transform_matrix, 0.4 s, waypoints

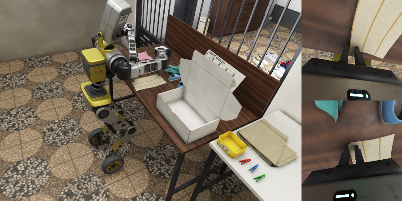R 501 42 802, 0 0 -100, -3 -100 0, 18. L 251 48 802, 0 0 -100, -3 -100 0, 18. Base. Camera -437 -1236 1824, 44 63 -64, 86 -51 8
right matrix: 1.000 -0.026 0.000 0.501 -0.026 -1.000 -0.001 0.042 0.000 0.001 -1.000 0.802; gripper: 0.018
left matrix: 1.000 -0.028 -0.002 0.251 -0.028 -1.000 -0.001 0.048 -0.002 0.001 -1.000 0.802; gripper: 0.018
base: 0.000 0.000 0.000

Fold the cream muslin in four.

right matrix: 1.000 -0.027 -0.002 0.502 -0.027 -1.000 0.001 0.051 -0.002 -0.001 -1.000 0.804
left matrix: 1.000 -0.027 -0.002 0.252 -0.027 -1.000 0.000 0.057 -0.002 0.000 -1.000 0.802
